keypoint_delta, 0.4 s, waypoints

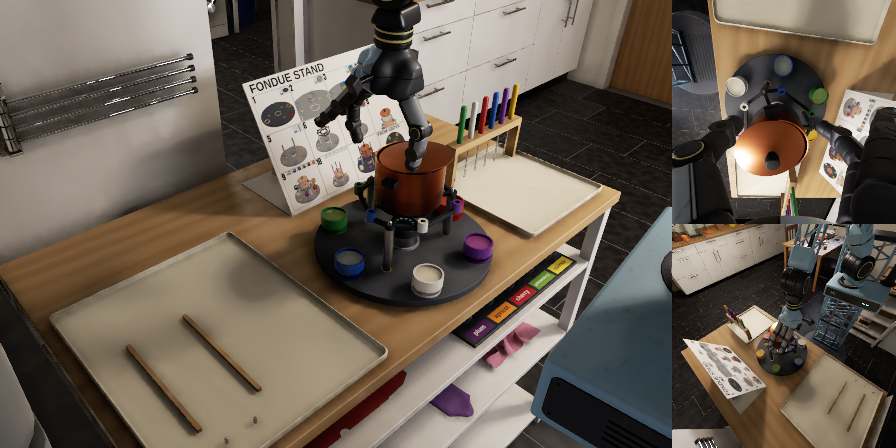R 81 462 906, -4 100 4, -72 -6 69, 100, tips 0 -67 176, 30 120 161, 0 55 178, -30 123 159. Camera 727, 0 57 82, 100 0 0

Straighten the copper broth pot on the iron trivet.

R512524488487497527513502464t500514500i500504496m500481500r500502499
